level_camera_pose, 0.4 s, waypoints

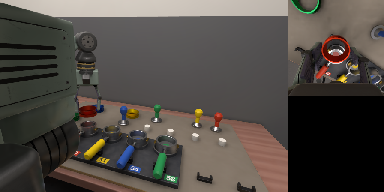R -213 222 587, -1 100 1, 95 0 31, 67. Base. Camera 336, 2 27 96, 100 -6 0
R447555397499600501595500531067 B500500500

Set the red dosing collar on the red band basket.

R451558385500600500595500531064
